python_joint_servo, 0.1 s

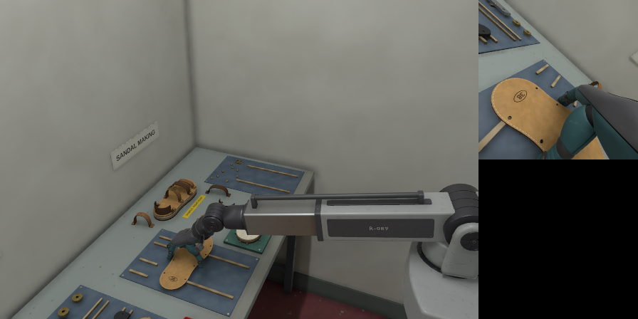R joints -9 79 181 -6 -42 11, 800 128 819, 0 0 -100, 100 4 0, 93, tips 15 -10 122, 24 104 119, 7 105 122, -8 31 78, -18 32 70. Torso joints 646. Base. Camera 262 911 1758, 34 -79 -51, -92 -40 0
arm.servo_j([-0.166, 1.379, 0.181, -0.107, -0.740, 0.184])
arm.gripper.move(0.093)
arm.move_thumb(0.015, -0.010, 0.122)
arm.move_index(0.024, 0.104, 0.119)
arm.move_middle(0.007, 0.105, 0.122)
arm.move_ring(-0.008, 0.031, 0.078)
arm.move_little(-0.018, 0.032, 0.070)
torso.move(0.646)
base.move(0.000, 0.000, 0.000)

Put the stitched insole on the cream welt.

arm.gripper.move(0.089)
arm.move_thumb(0.015, -0.005, 0.122)
arm.move_index(0.024, 0.100, 0.120)
arm.move_middle(0.007, 0.100, 0.122)
arm.move_ring(-0.008, 0.031, 0.077)
arm.move_little(-0.017, 0.032, 0.070)
